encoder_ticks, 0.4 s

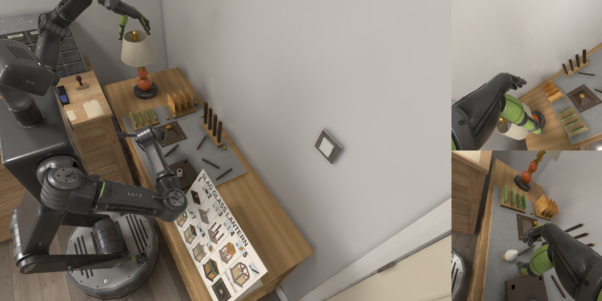R joints 61 25 -80 117 -133 66 -149, 368 56 131, 0 0 -100, 50 87 0, 46, tips 15 16 124, 24 77 125, 7 77 125, -10 40 66, -22 39 59. L joints 121 67 -77 99 89 -98 32, 447 356 499, 0 0 -100, -100 0 0, 96, tips 15 12 123, 21 -106 124, 4 -106 125, -13 -107 122, -28 -104 102. Torso joints 433. Base. Camera 192 -756 1130, 36 51 -78, 86 -50 8
2739,2330,1134,3383,529,2800,351,46,15,16,124,24,77,125,7,77,125,-10,40,66,-22,39,59,3423,2812,1177,3175,3059,932,2408,96,15,12,123,21,-106,124,4,-106,125,-13,-107,122,-28,-104,102,433,0,0,2048

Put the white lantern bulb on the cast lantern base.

2716,2324,1116,3374,496,2786,357,45,15,17,124,24,77,125,7,77,125,-10,40,66,-22,39,60,3423,2812,1177,3175,3059,932,2407,96,15,12,123,21,-106,124,4,-106,125,-13,-107,122,-28,-104,102,433,0,0,2048
